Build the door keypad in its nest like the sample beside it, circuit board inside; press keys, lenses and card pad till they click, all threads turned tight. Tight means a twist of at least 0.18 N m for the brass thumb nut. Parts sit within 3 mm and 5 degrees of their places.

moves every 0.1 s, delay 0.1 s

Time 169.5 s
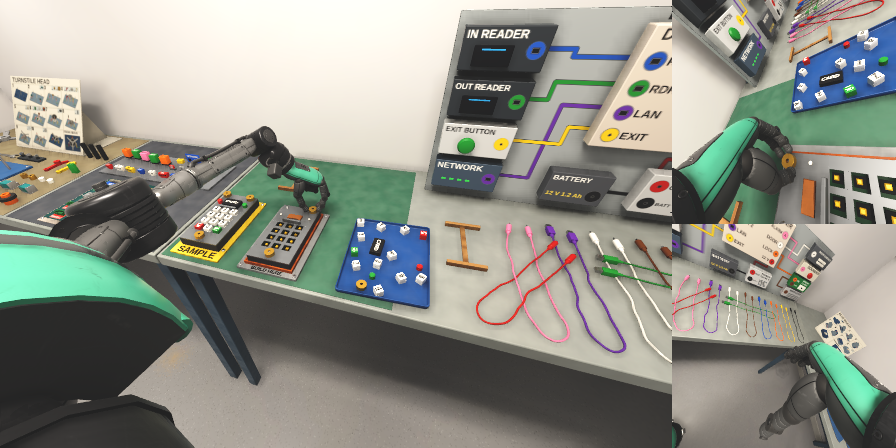C539 R619536232500600500579500561096t515488623i521606624m504606625r487607622l472604602e599540150 L479613406499600500406499465019t514470624i524437624m506435625r490457556l478458551e426558325

L501500498500459500500t500503500m500497500r500501502l500501501
L502500499500459499500t501503500i500498500r500503503l500501504
L502500499499459499500i500499500r500503504l500501503
L501500499499458500500i500499500r500501506l501501505e501511497
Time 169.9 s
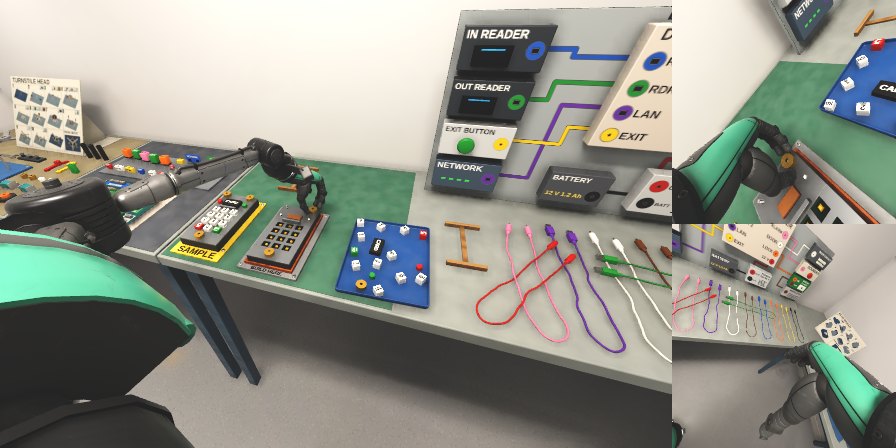C539 R619536232500600500579500561096t515488623i521606624m504606625r487607622l472604602e599540150 L479613406500600500442500419026t514473624i523434625m506431625r490459558l478459553e415554320

L500499501500454500500r500500505l501501504
L500501501500449500500l501501504
L500499502500445501500r500500502
L500499502500443501500
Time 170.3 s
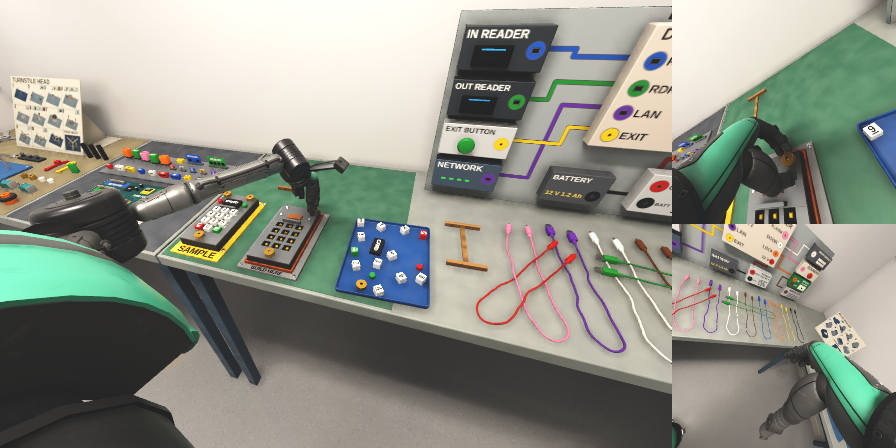C539 R619536232500600500579500561096t515488623i521606624m504606625r487607622l472604602e599540150 L479613406501600500507499400027t515474624i523433625m506431625r490460564l479461558e418559320

L500499502500442501500i500499500r500500501
L500500501499442501500m500501500r500500502l500500501e557504516
L500502500499445501500t500496500i500505500m500505500
L500503501499449501500i500509500l500500501
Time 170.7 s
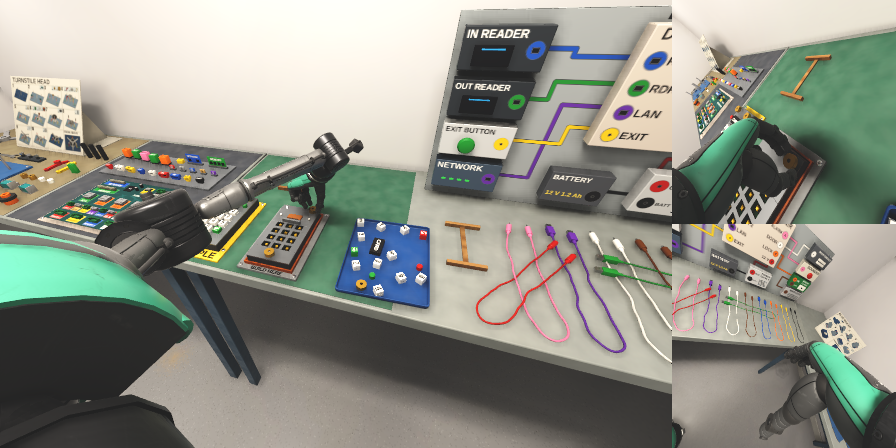C539 R619536232500600500579500561096t515488623i521606624m504606625r487607622l472604602e599540150 L479613406501600500578499438027t515474624i523432625m506432625r490460566l479461559e437564326

L500506500499456501500i500506500m500505500
L501505499499467501500t500501500i500504500m500505500
L500503499500478500500t500499500i500499500m500501500
L500501499500489500500t501488497i499505499m500505498r500500498l500500499
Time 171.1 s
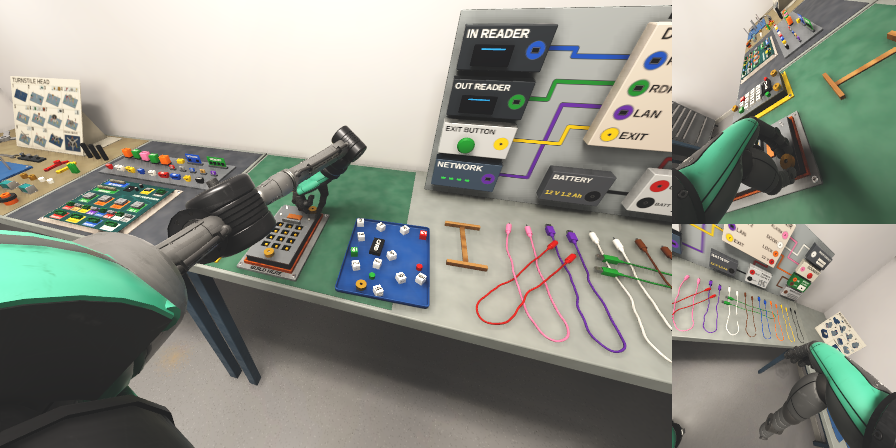C539 R619536232500600500579500561096t515488623i521606624m504606625r487607622l472604602e599540149 L479615406500600500600500490019t515472624i524439625m506437626r490460566l479461559e461560329

Lt502478493i498510497m500510495r500500497l501500497
Lt503474490i498513495m499513494
Lr500500497
L500500499500504500500t503474490i498514495m499513494r500500497l501500498
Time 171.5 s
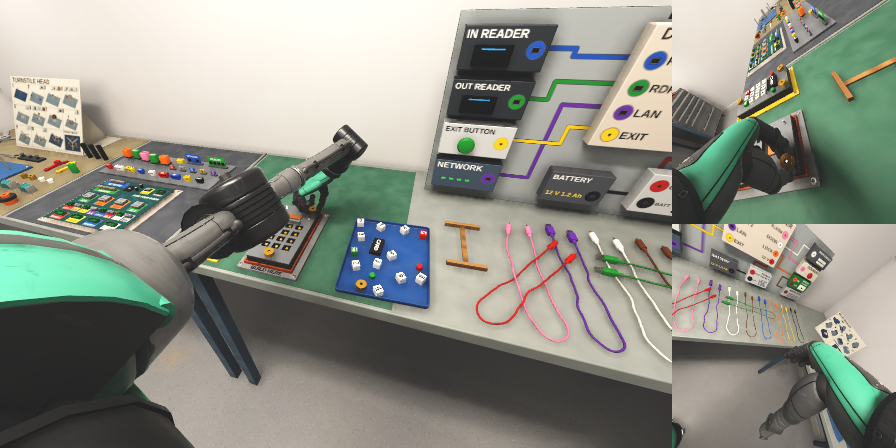C539 R619536232500600500579500561096t515488623i521606624m504606625r487607622l472604602e599540149 L479615406500600500600500496014t515468623i523440625m506438625r490460563l479461557e466558329

L500500499500516500500l500500498
L500500499500527500500t502475491r500500497l500500498
L499501498500533500500l500500498e451511497
L499501498499541500500m501512495r500499497l500499498
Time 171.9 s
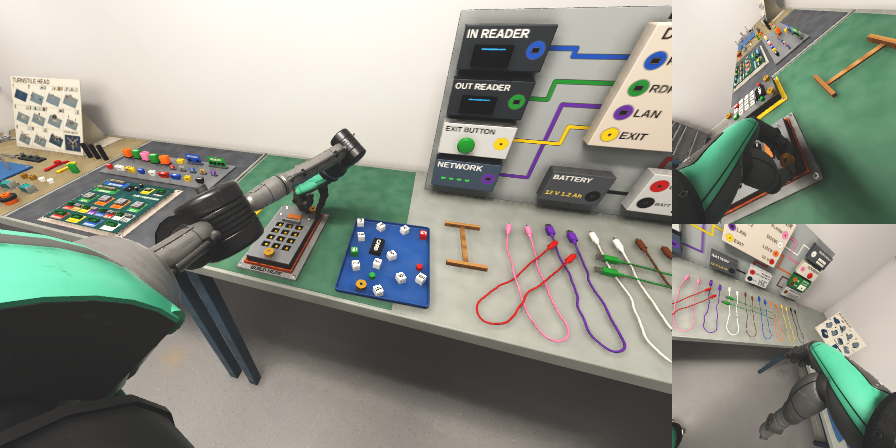C539 R619536232500600500579500561096t515488623i521606624m504606625r487607622l472604602e599540150 L479615406500600501595500470013t515468624i524440625m505439624r490460560l479461555e456563328

L500501498499548500500
L500502498499553500500
L500502498499554499500r500499498l500499498
L500502497499554499500e452487486
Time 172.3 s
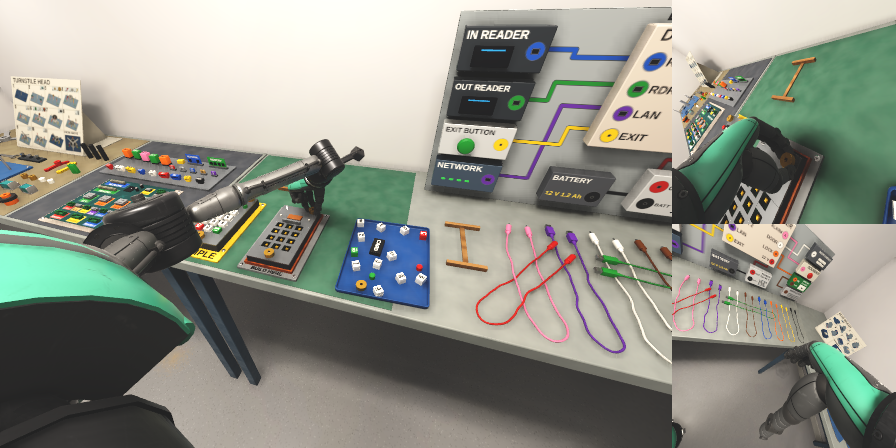C539 R619536232500600500579500561096t515488623i521606624m504606625r487607622l472604602e599540149 L479615406499600500553500415014t515467624i524439625m506438625r490459558l479460553e434564325

L500502497500554499500
L500502497500553499500t501477490i497515494r499499499l500499499
L500502498500552499500
L500502499500548499500e490489498
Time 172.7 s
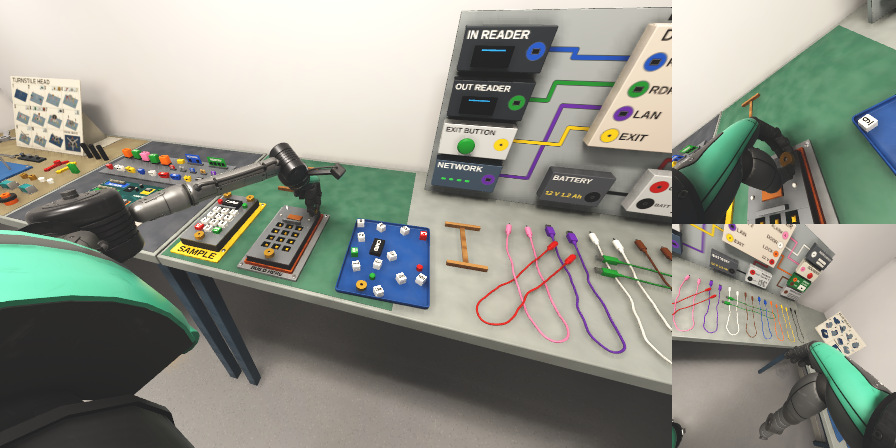C539 R619536232500600500579500561096t515488623i521606624m504606625r487607622l472604602e599540149 L479615406499600500478500402013t514466623i525439625m507436625r490458556l478458551e417559320

L500501499500544499500t504478491m499515493r500499500
L500501499500541499500
L500501500500542499500
L500500500499543500500
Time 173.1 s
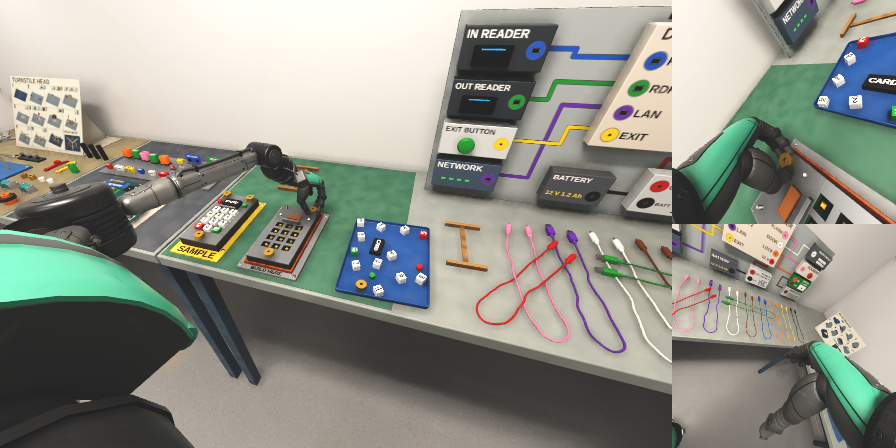C539 R619536232500600500579500561096t515488623i521606624m504606625r487607622l472604602e599540149 L479615406499600500429500430013t513467623i524440625m506437625r490457556l478458551e416556320

L500500501500539500500
L500500501500534500500
L500500501500532500500t504476491m500513495
L500499501500526500500t502484495i498509497m500508497
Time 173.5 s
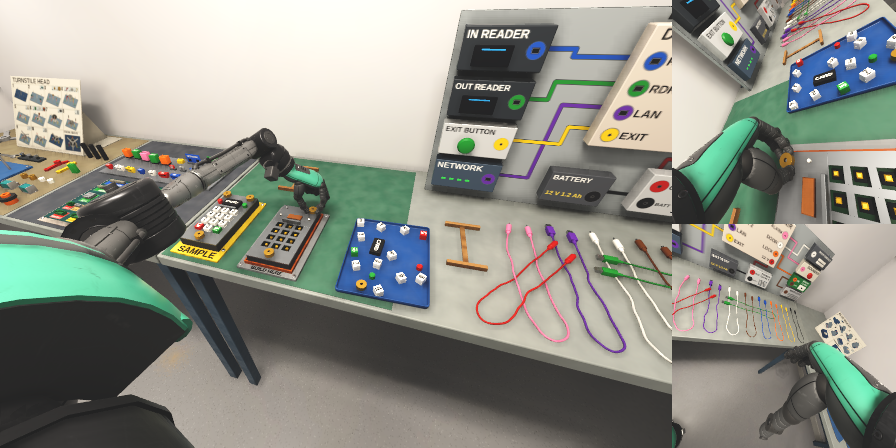C539 R619536232500600500579500561096t515488623i521606624m504606625r487607622l472604602e599540150 L479615406499600500401499484013t515468623i524440625m506438625r490457556l478458551e429559326

L500498500500511500500t500496499i499502499m500502499
L500497500500494500500t499500500i500499500m500499500
L499495500500478500500t500501500i500498500m500498500
L499493499500467500500i500498500m500498500
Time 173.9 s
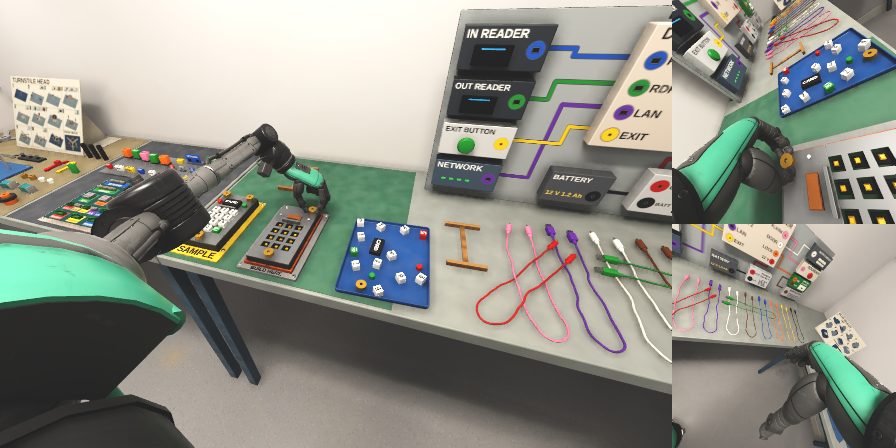C539 R619536232500600500579500561096t515488623i521606624m504606625r487607622l472604602e599540149 L479615406500600499400500493017t514470624i525439625m506437625r490457556l478458551e437558328

L500494498500462500500t500501500i500498500m500498500
L501497498500460500500t500503499i500497499m500496499e462491485
L501500498500458500500t501499500i499501500m500501500r500502507l501502506
L501503499500458499500t501496500i499504500m500504500r500503510l501503509
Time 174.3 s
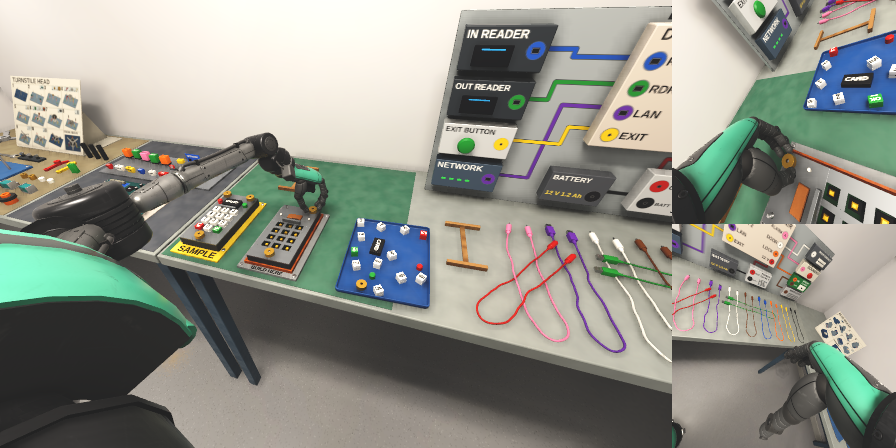C539 R619536232500600500579500561096t515488623i521606624m504606625r487607622l472604602e599540150 L479613406499600500419499441022t514472624i525435625m506433625r490457556l478458551e419557322

L502505499500458499500t501497501i499503501m500504501e492504493
L501506499500461499500t500497500i500504500m500498500e501513496
L500506499499469500500t501500500i499500500m500502499
L499505500499484500500t501489497i499505498m500507497r500499499l500500499
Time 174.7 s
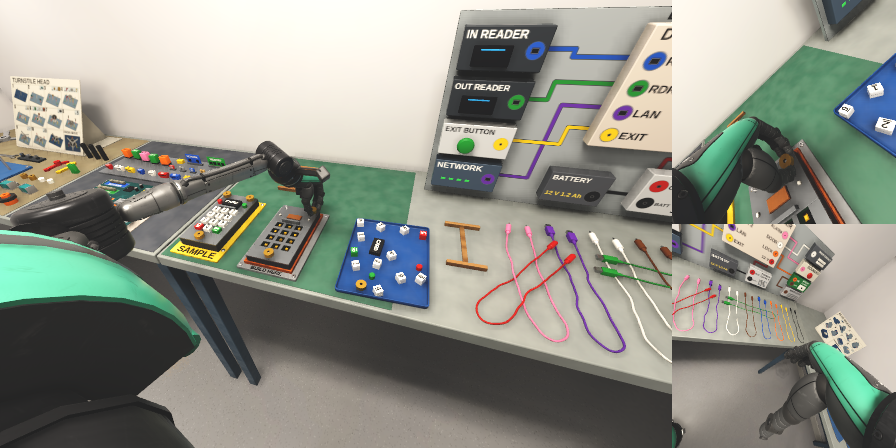C539 R619536232500600500579500561096t515488623i521606624m504606625r487607622l472604602e599540150 L479614406500600500464500407017t515468624i524439626m506433626r490460566l479461559e414558319

L499503500500510500500t502480492i498510496m499513495r500500497l500500497
L498502500500532501500t503475490i498513495m499515494l501500497
L498501500500542500500r500500497
L498500501500543500500t500478491r500500497l501499497
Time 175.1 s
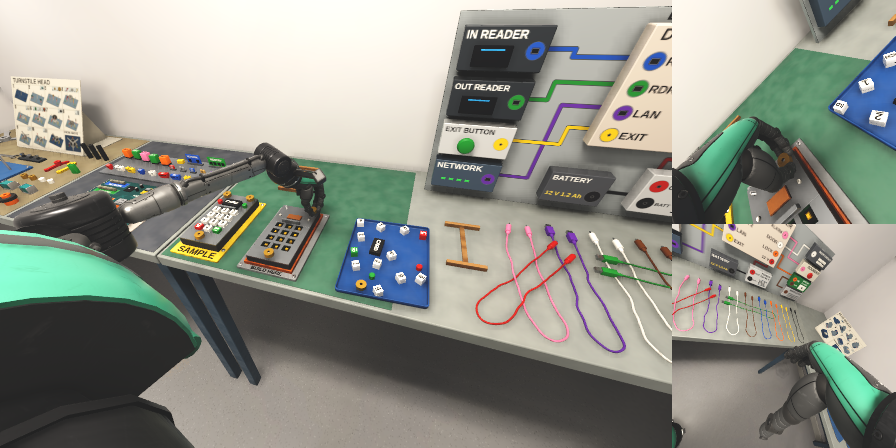C539 R619536232500600500579500561096t515488623i521606624m504606625r487607622l472604602e599540150 L479615406499600500446499416011t518465623i523441624m506435625r490460563l479461557e415559319

L499500502500544500500t499478491
L499500503500546500500t498478491r500500497
L499499503500543499500r500499497l500500498
L499499503500538499500
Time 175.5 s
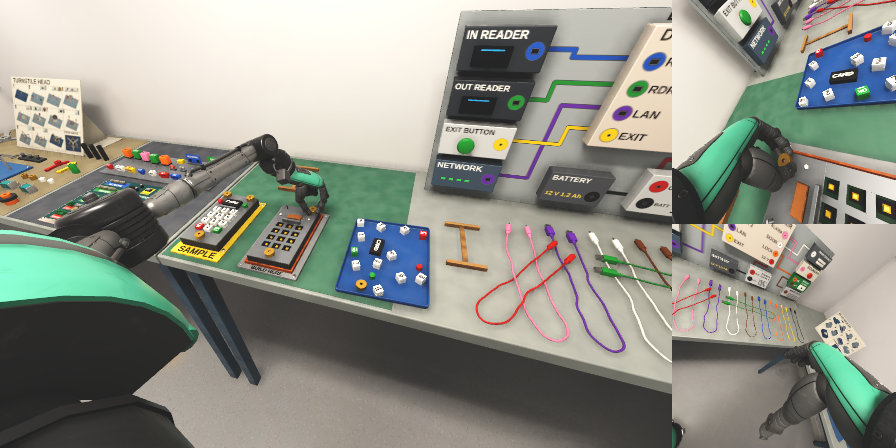C539 R619536232500600500579500561096t515488623i521606624m504606625r487607622l472604602e599540150 L479616406498600500409498458011t518465623i523441624m506436624r490460560l479460554e423561323

L500499503501530499500t498485494i499506498m500508497r500500499l500500499
L501498502501514499500t499496499i500502500m500502500r500501501l500500501
L501496502500496499500t499501500i500499500m500499500
L501495501500477499500t499501500m500498500
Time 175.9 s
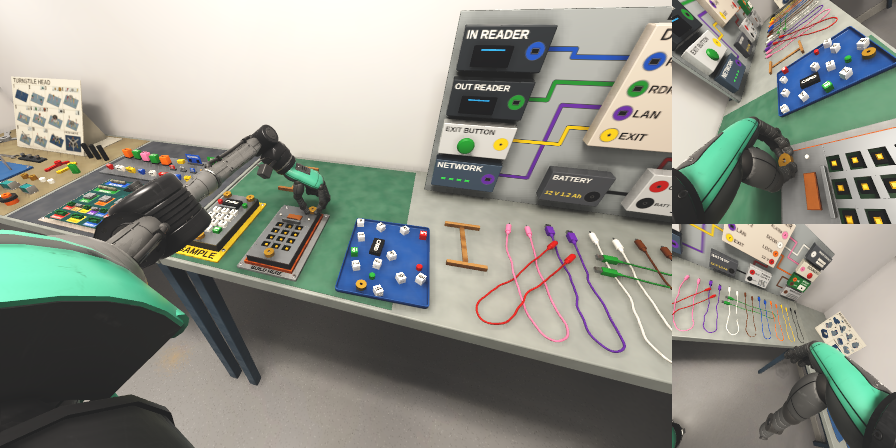C539 R619536232500600500579500561096t515488623i521606624m504606625r487607622l472604602e599540150 L479616406499600500400499495013t520466624i524440625m505436625r490460559l479460553e437559328

L501493500500465499500t499501499i499498499m500498499
L501493499500460499500t499501500i499499500m500497500e456495483
L501495498500458499500t500503500i499497500m500496500
L501499498499457499500m500498500
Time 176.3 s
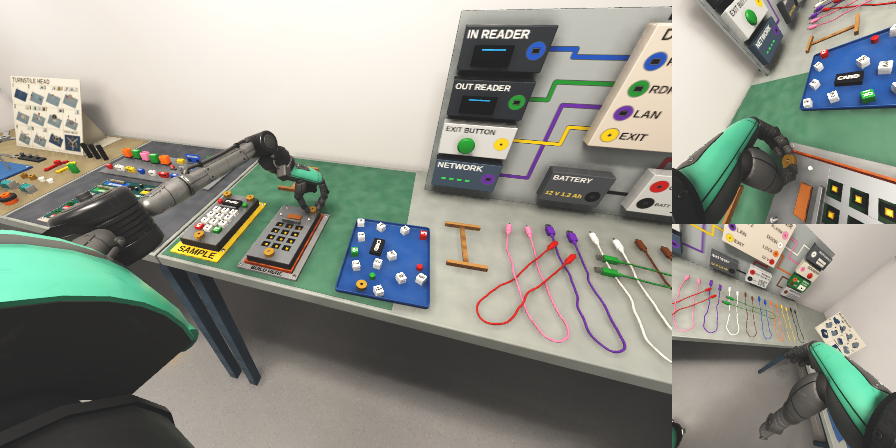C539 R619536232500600500579500561096t515488623i521606624m504606625r487607622l472604602e599540150 L479613406499600500415499448018t519469624i523438625m505433624r490460560l479460554e422560322

L502500498499456499500t499504500i500497500m500501500r500500502l500500502
L502501499499455499500t498503500i501497500m500501500l500500503
L501501500500453500500t497503501m501500501l500500503
L500500501500448500500r500500502
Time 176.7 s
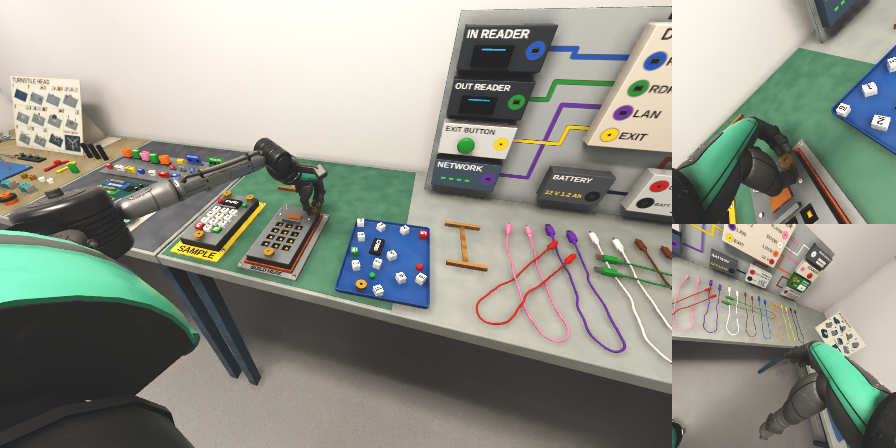C539 R619536232500600500579500561096t515488623i521606624m504606625r487607622l472604602e599540150 L479613405500600499455499411024t518472624i523434625m505433624r490460561l478460556e414557319

L500499501500444500500r500500502l500500502
L500499501500443501500r500500502
L500499502500443501500r500500502
L500499502500443501500i500499501
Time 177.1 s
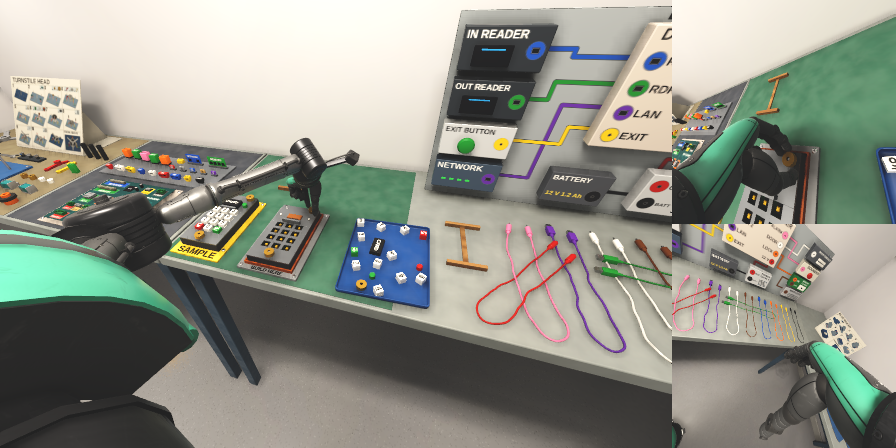C539 R619536232500600500579500561096t515488623i521606624m504606625r487607622l472604602e599540150 L479613406501600500540500409027t516474625i524433625m506432625r490460564l478460558e424562322

L500499501499443501500r500500502l501501501
L501499500499446501500
L501500500499451501500r500499501
L500500499499464500500
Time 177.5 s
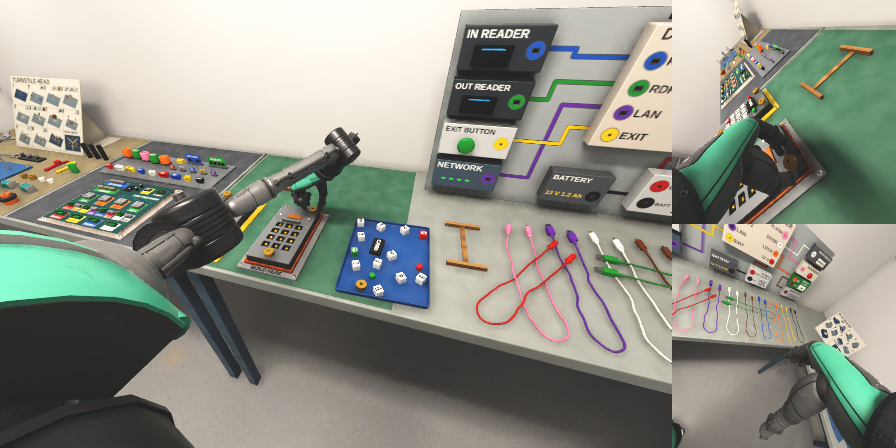C539 R619536232500600500579500561096t515488623i521606624m504606625r487607622l472604602e599540149 L479613406501600501594500465028t516474625i524432626m506432625r490460566l479461559e448565327

L500500498499477500500
L500499499499487500500
L500499499499494500500
L500500499
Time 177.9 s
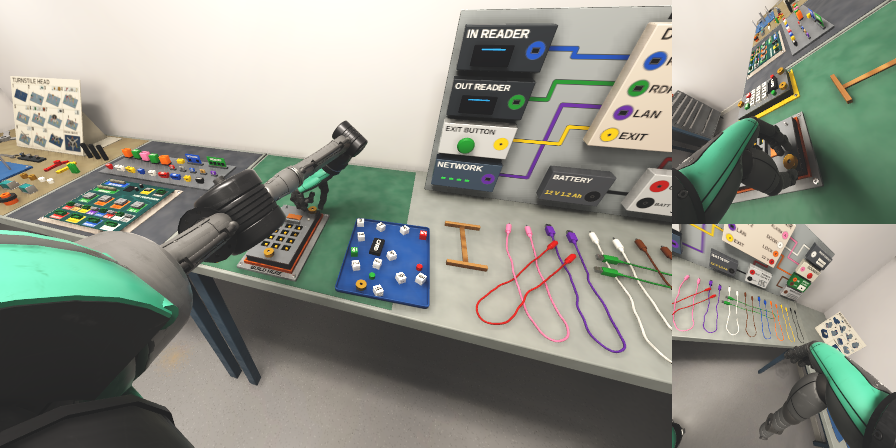C539 R619536232500600500579500561096t515488623i521606624m504606625r487607622l472604602e599540150 L479613406501600500600499495028t516474625i524432626m506432625r490460566l479461559e465559329

hold
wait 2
L500503500
L499506500
L499506500
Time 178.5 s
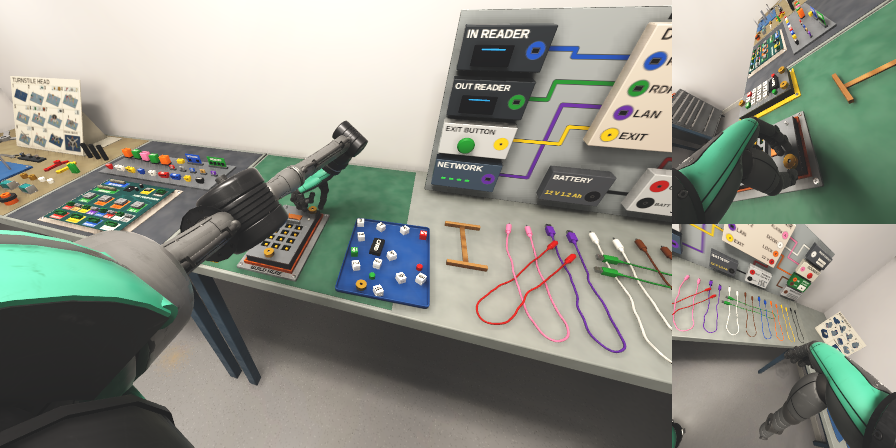C539 R619536232500600500579500561096t515488623i521606624m504606625r487607622l472604602e599540150 L479613406501600500600499496028t516474625i524432626m506432625r490460566l479461559e466559329

L500504501t499496500i500504500m500503500
Lt499494500i500507500m500509500
L500500500t499494500m500511500
Lt500494500i500507500m500506500
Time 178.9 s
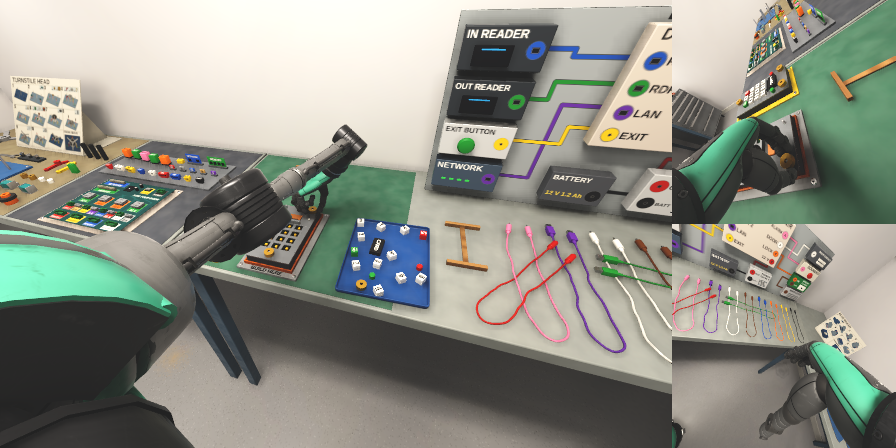C539 R619536232500600500579500561096t515488623i521606624m504606625r487607622l472604602e599540149 L479615406501600500600499495021t515471625i524435626m506435626r490460566l479461559e467559329

Lt501493498i499504499m500503498
Lt502480493i498509496m499508495r500500498l500499498
Lt503469487i497513494m499514493r500500497l500500497
Lt503475490i498511495m499512494l501500497
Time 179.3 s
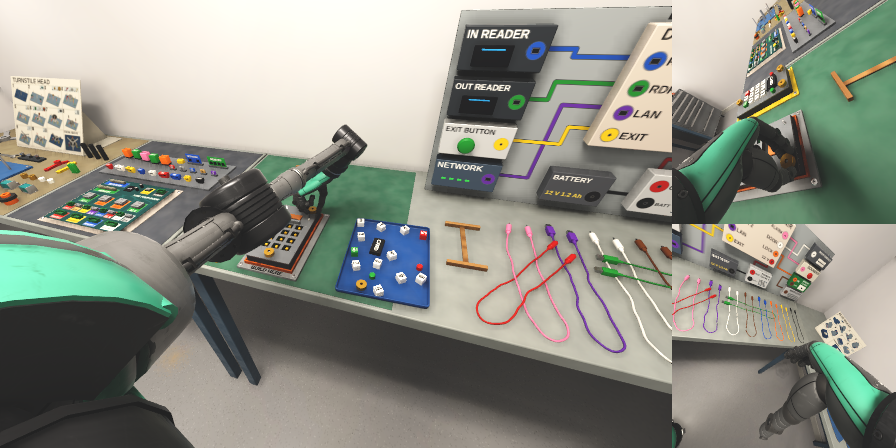C539 R619536232500600500579500561096t515488623i521606624m504606625r487607622l472604602e599540150 L479615406501600500600499495016t515469625i524439626m507438625r490460566l479461559e467559329

L500500500501502500500t503478491i498510496m499511495r500500497l501500497
L500500500501513500500t503478492r499500497
L500500499500525500500l500500498
L499500498499532500500t502477492i498511497m500512495r500500497l500500498e453514497
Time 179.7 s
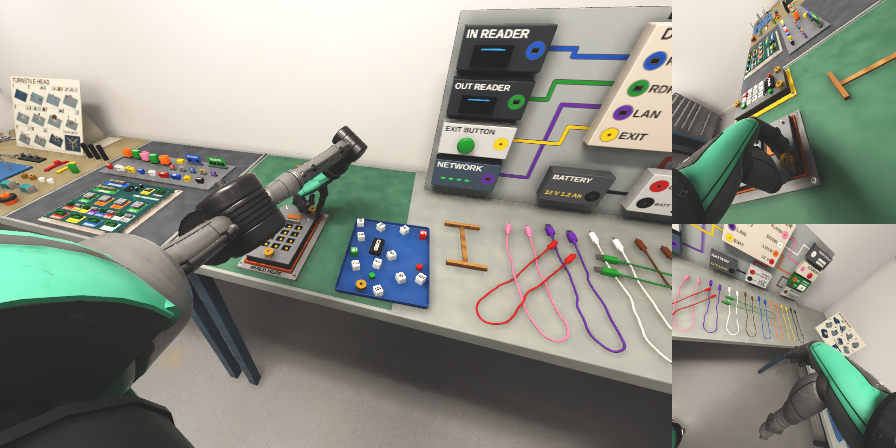C539 R619536232500600500579500561096t515488623i521606624m504606625r487607622l472604602e599540150 L479615406500600500599500488014t515468624i524439625m505438625r490460562l479461555e462561328

L500500498499534500500t500479492m501510496l500500498
L500501498500534500500t499476491i498513496m501511495r500499497l500499498
L500501499500534500500t499473489i497515495m500513494l500499498
L501501499500535499500t499470487i497516494m500514493
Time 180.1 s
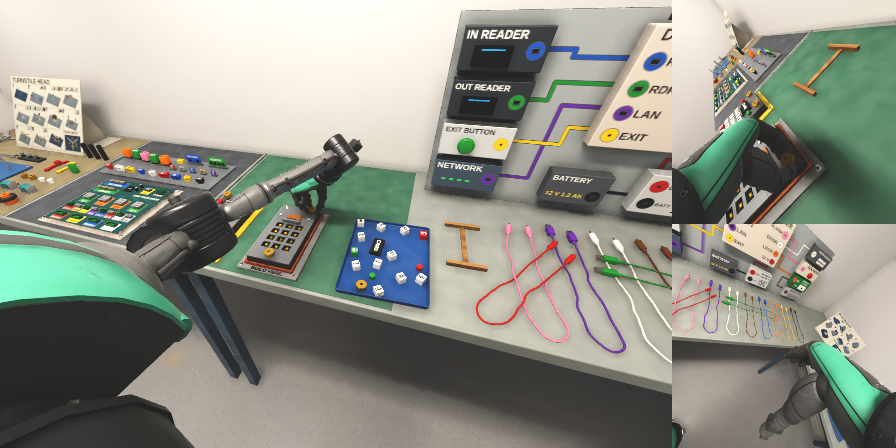C539 R619536232500600500579500561096t515488623i521606624m504606625r487607622l472604602e599540149 L479615406500600500582500443013t518468624i524439625m506439625r490460559l479460553e444566327

L501501499499535499500r500499499l500499499
L501501499499534499500t498471487r500499499
L501502499500533499500l500499499e470491493
L501501499500522499500
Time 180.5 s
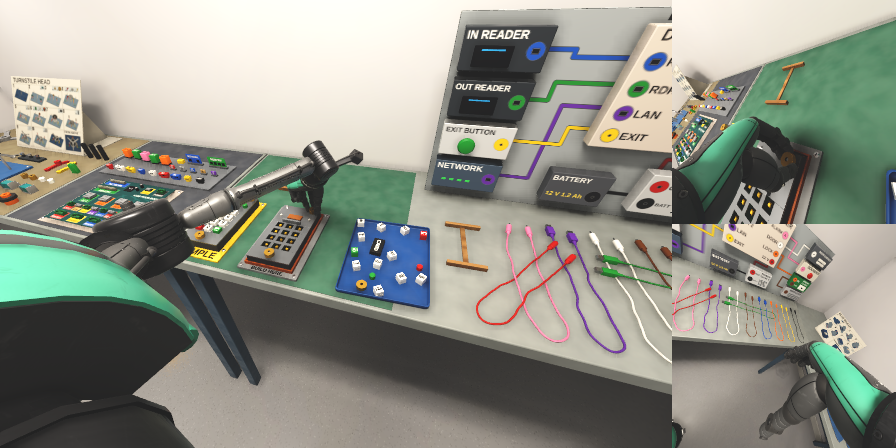C539 R619536232500600500579500561096t515488623i521606624m504606625r487607622l472604602e599540149 L479615406500600500545500411013t519467624i525439625m506439625r490458557l478459551e429566323

Lt496471487r499499499
hold
hold
Lt495472487
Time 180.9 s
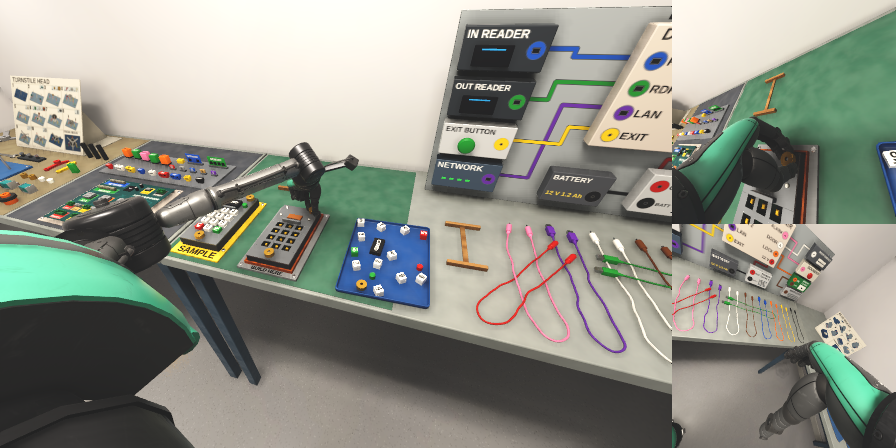C539 R619536232500600500579500561096t515488623i521606624m504606625r487607622l472604602e599540149 L479615406500600500527500404013t519466624i525438626m506439625r490458556l478458551e424563322

hold
L502501499500501500500
L502501500500510500500t494472488m499514494r500499500
L502501500499519500500
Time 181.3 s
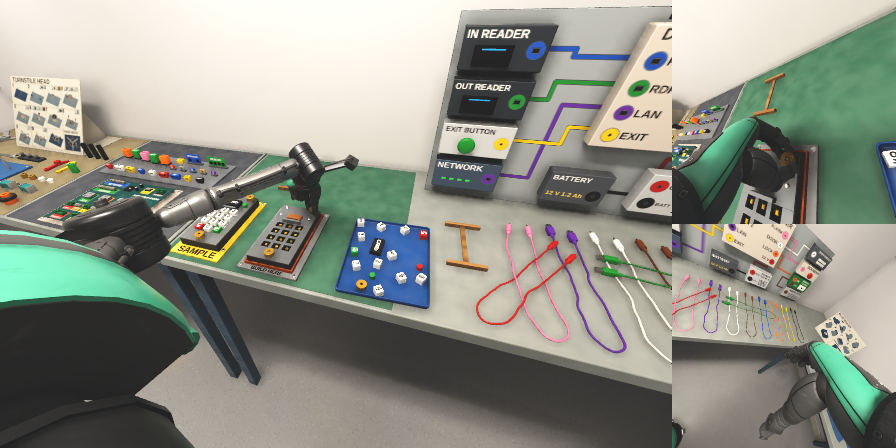C539 R619536232500600500579500561096t515488623i521606624m504606625r487607622l472604602e599540149 L479615406500600500527500404013t518466624i525438626m506439625r490458556l478458551e424563322

L502501500499524499500
L503501500500526499500
L503501499500526499500t493472487
L503501499500525499500
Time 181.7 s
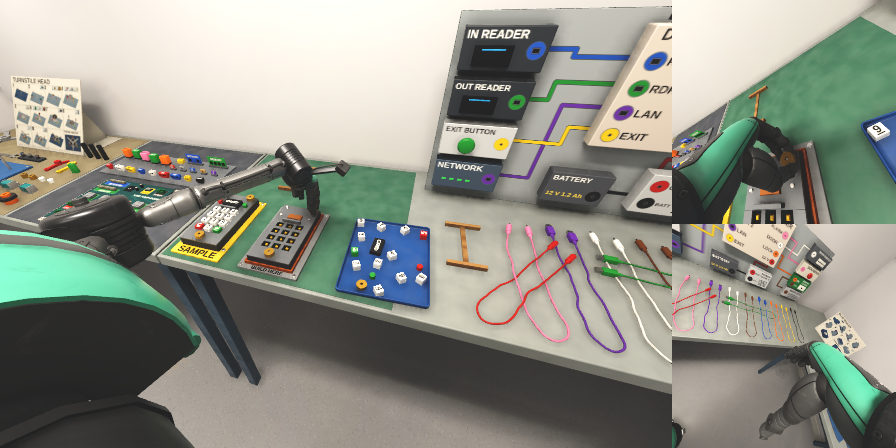C539 R619536232500600500579500561096t515488623i521606624m504606625r487607622l472604602e599540150 L479615406500600500496500400012t519466624i525438626m505440625r490457556l478458551e419561320

L503501499500517499500
Lt491472487i496518493
hold
hold
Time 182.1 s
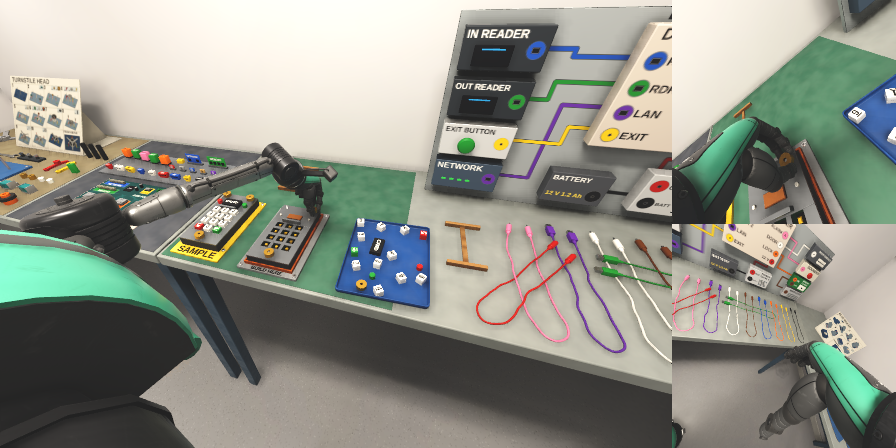C539 R619536232500600500579500561096t515488623i521606624m504606625r487607622l472604602e599540149 L479615406500600501472501404013t518466624i524438626m505438625r490457556l478458551e416560319

hold
Lt493473488i498512495
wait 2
L499501500499508500500
L499501500499516500500
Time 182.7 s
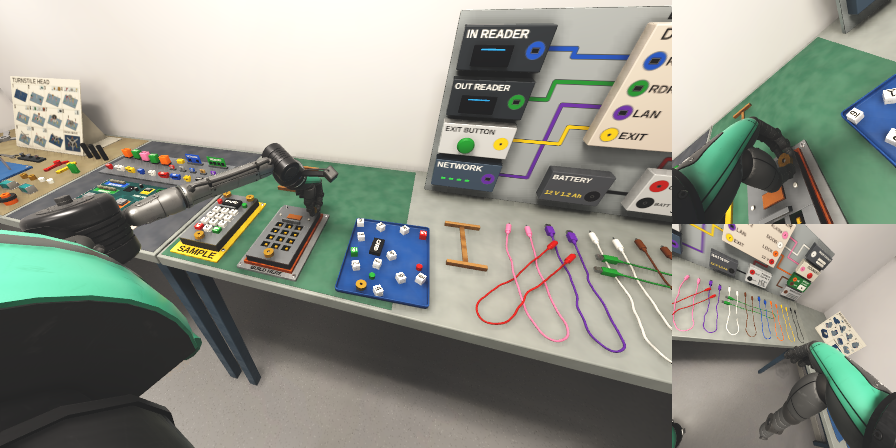C539 R619536232500600500579500561096t515488623i521606624m504606625r487607622l472604602e599540150 L480615406500600501472501404011t516466624i524442624m505437625r490457556l478458551e416560319

L499501501499519500500
L499501501500519500500
L499501501500520500500
L499501501500519499500t489473487i498510496m501516493
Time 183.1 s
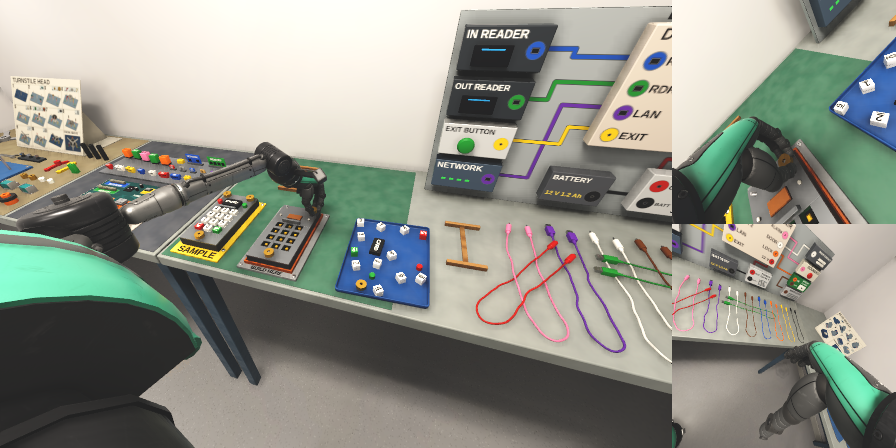C539 R619536232500600500579500561096t515488623i521606624m504606625r487607622l472604602e599540150 L480615406500600500450500414011t518466624i524443624m505437625r490457556l478458551e415559319

L499501501500512499500m501517492
Li499500500m500519491
Li500497501
Lm498516493
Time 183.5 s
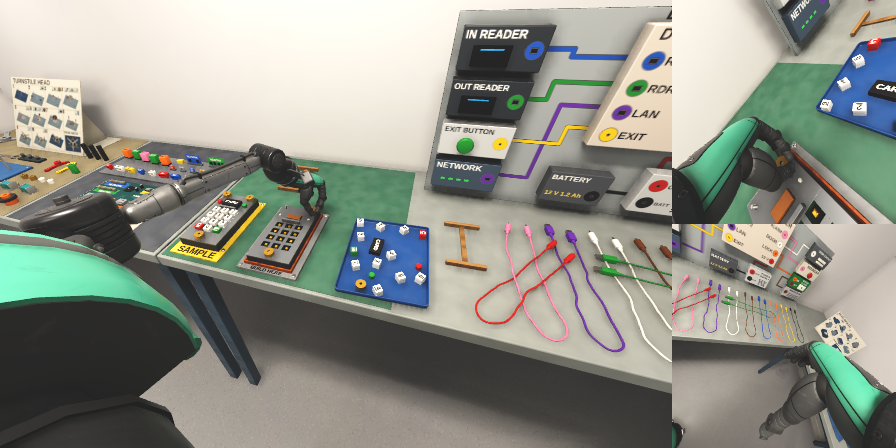C539 R619536232500600500579500561096t515488623i521606624m504606625r487607622l472604602e599540150 L480615406500600501435501424006t516464623i522451621m508437625r490457556l478458551e415560319

Lm497515494
Lt492478490i499506498m496514494
Lt493480490m497515493
hold
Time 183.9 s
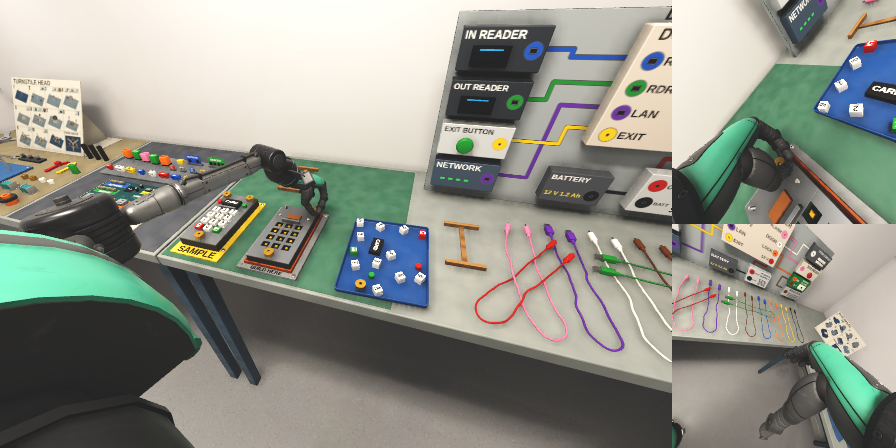C539 R619536232500600500579500561096t515488623i521606624m504606625r487607622l472604602e599540150 L481615405501600500435501424003t514461622i522449622m508438625r490457556l478458551e415560320

hold
L497499502500500501500t497490496i500501500m499508497
L501497498500500500500t500499500i500499500m500500501
L501495499t501501500i500498500m500499500
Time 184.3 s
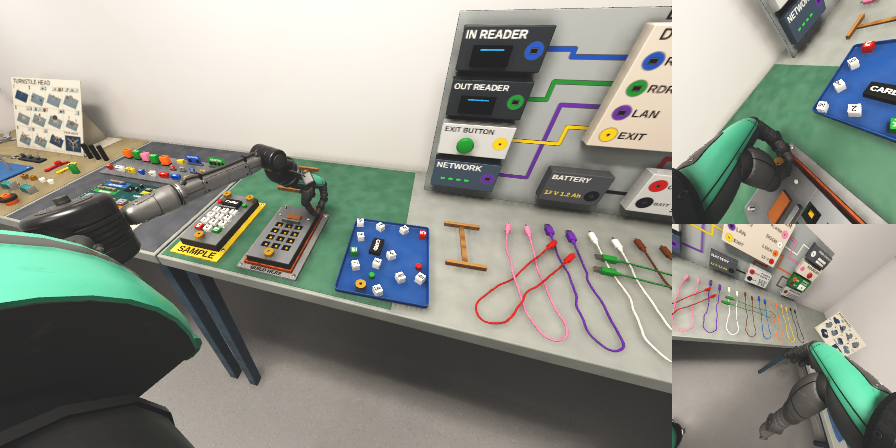C539 R619536232500600500579500561096t515488623i521606624m504606625r487607622l472604602e599540150 L481615405500600500434500425001t512461622i522452621m507438625r490457556l478458551e415560319

L500493500t501501500i500499500
L500492500t500501500i500499500m500500499
L500494500t500502500i500499500m500499499
L500497500t500509501i501491502m500494500r500501502l500501501
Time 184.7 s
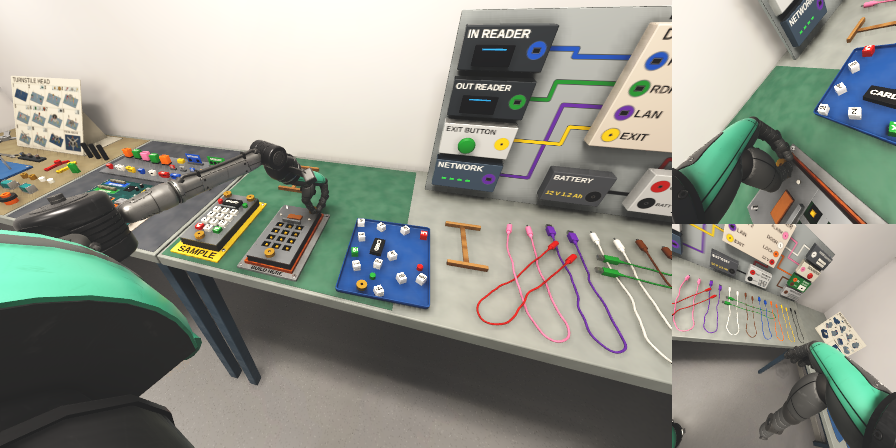C539 R619536232500600500579500561096t515488623i521606624m504606625r487607622l472604602e599540150 L482613404501600500434501425003t513462622i522450621m508437625r490457556l478458551e415559319

Lt501510502i501487503m499495501r500502503l500501504
Lt501509502i501487503m499497501r501503504l501502506
Lt501505501i501491502r500501506
L500499500500499500500t501503500i501494501r500500504l500500502
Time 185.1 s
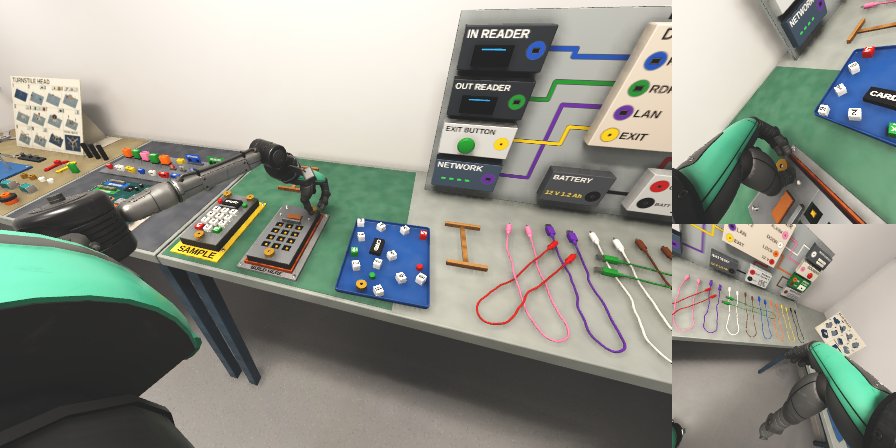C539 R619536232500600500579500561096t515488623i521606624m504606625r487607622l472604602e599540149 L482612404501600500434501425023t514472624i523437624m507432625r490459560l478460555e415559319

L499498501500491500500t501502500r500500502l500500502
L498498501499482500500r500500502l501501502
L496500502499471501500r500500502l501501503
L495502503499463501500r500500502e503499502
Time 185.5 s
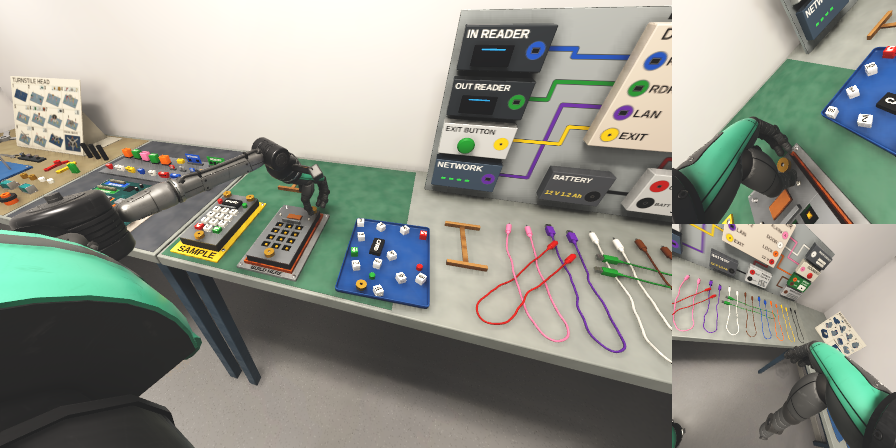C539 R619536232500600500579500561096t515488623i521606624m504606625r487607622l472604602e599540150 L481612404501600499449500414027t515474624i524433625m507432625r490459564l479461558e414558318

L496501503500466501500i500499500r500500502
L496501503500474501500
L498502502500483500500m499500500
L499501501500490500500
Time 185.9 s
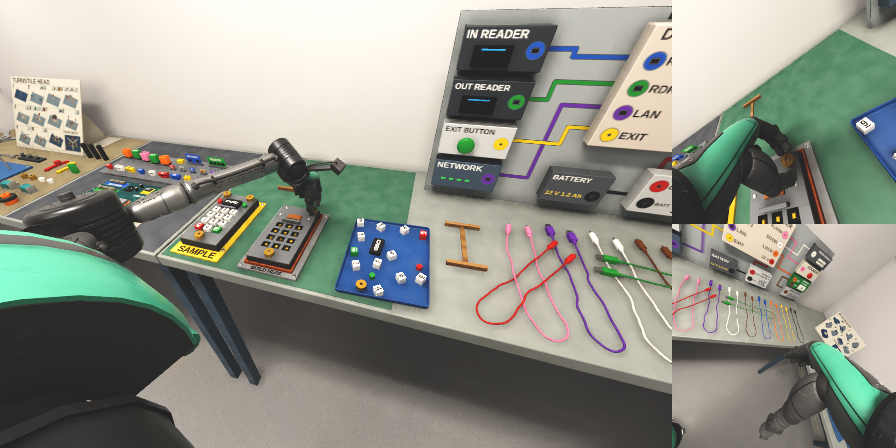C539 R619536232500600500579500561096t515488623i521606624m504606625r487607622l472604602e599540150 L479612405500600500491500400028t515475624i524432625m507432625r490459566l479461560e416559320

L500500500
L500499500500498500500
hold
Lm501500500
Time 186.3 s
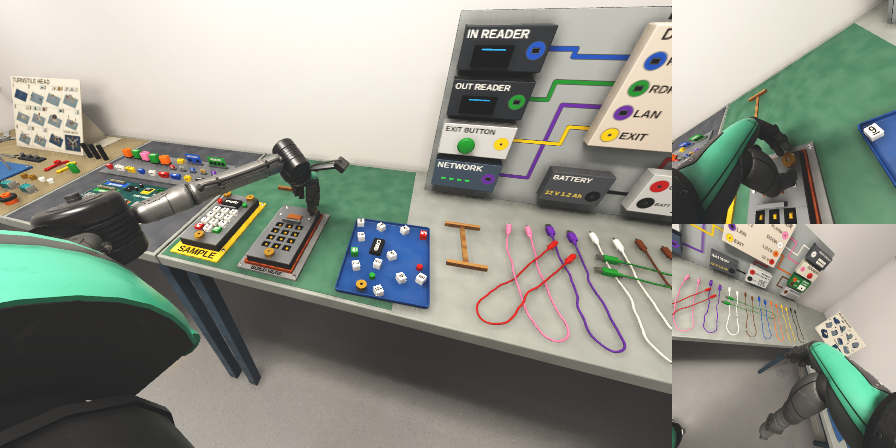C539 R619536232500600500579500561096t515488623i521606624m504606625r487607622l472604602e599540150 L479613406500600500498500400028t515475624i524432625m506432625r490459566l479461560e418560320

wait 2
L500500503
L499500505
L499502504
L500505502
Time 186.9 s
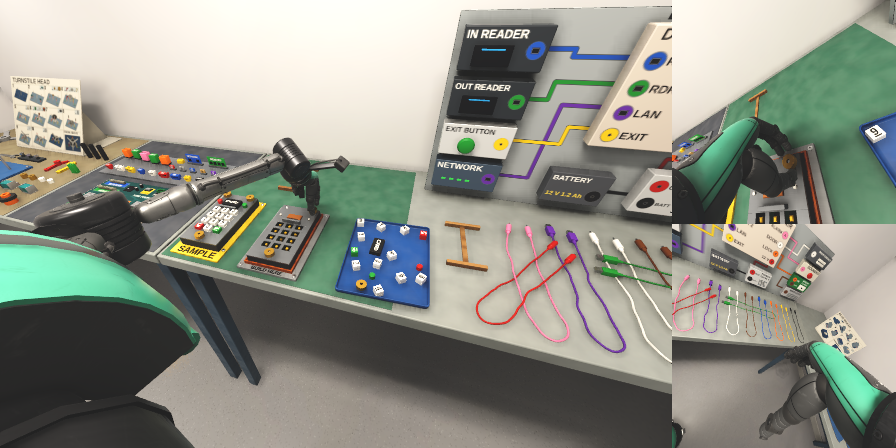C539 R619536232500600500579500561096t515488623i521606624m504606625r487607622l472604602e599540150 L479613407500600500498500400028t515475624i524432625m507432625r490459566l479461560e419560320

L500506500
L500504499t500498500i500501500m500503500
L500502500t500493500i500507500m500509500
Lt500489501i500510501m500511500
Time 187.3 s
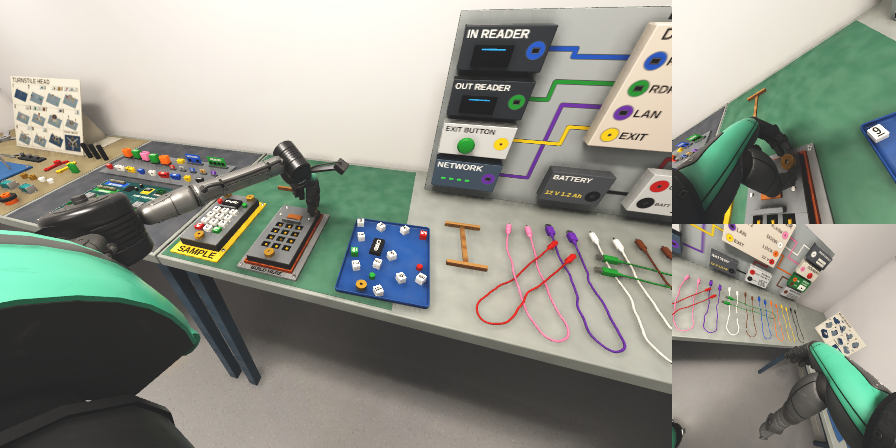C539 R619536232500600500579500561096t515488623i521606624m504606625r487607622l472604602e599540149 L479615407500600500498500400027t515474624i524432625m507432625r490459566l479461560e419561320

Lt500493501i500510501m500506500
Lt500502499i500505500m499500499
Lt501490497i499502499m499506498
Lt502478493i498507497m499512495r500500497l500499498
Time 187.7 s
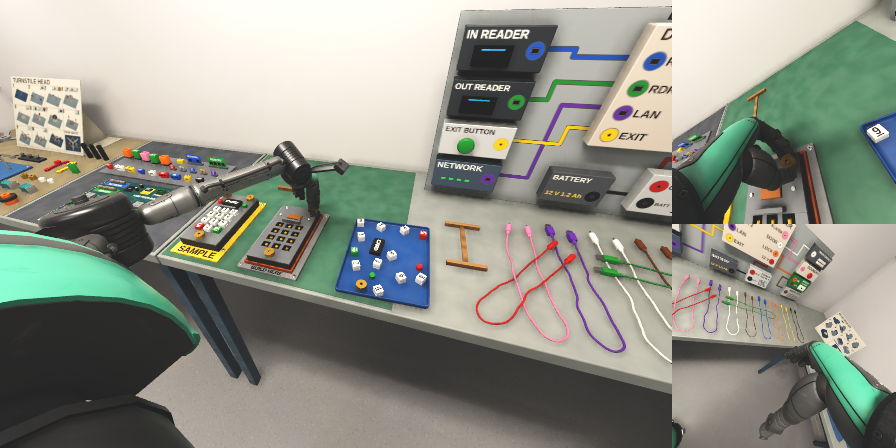C539 R619536232500600500579500561096t515488623i521606624m504606625r487607622l472604602e599540150 L479614407500600500498500400017t515471626i524440626m507438626r490459566l479461560e419561321

Lt503472491i498509496m499514495l501500497
L499500500500501500500t503472490i498510496m499513494r500500497l501500497
L499500500500509500500t502474491r500500497l501499497
L499500500500518500500t502475491r500500497l501500497
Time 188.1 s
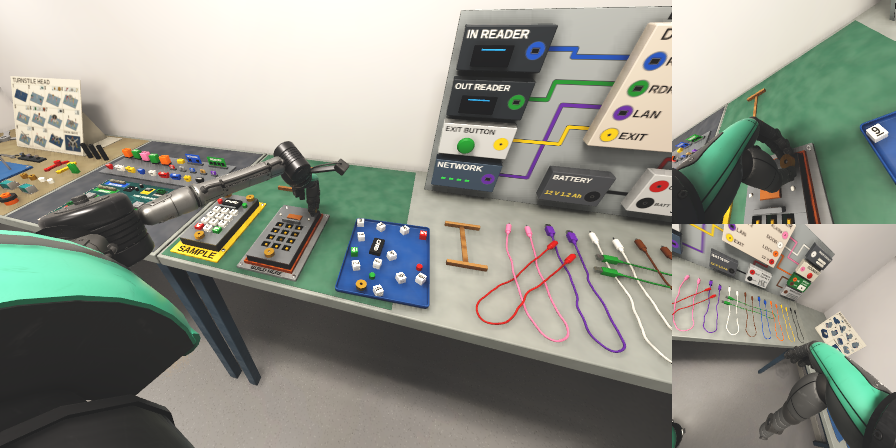C539 R619536232500600500579500561096t515488623i521606624m504606625r487607622l472604602e599540150 L479615407500600500497500400014t515469625i523441625m506439626r490459563l479461557e419561321

L499500500500523500500t502472489i498511495m500515493r500500497l500500498
L499500500500524500500t500469487i498513494m500515492r500500497l500500498
L500500500500524500500t499467485i498516494m500516492l500500498
L500499500501522499500t496467486r500499497l500499498
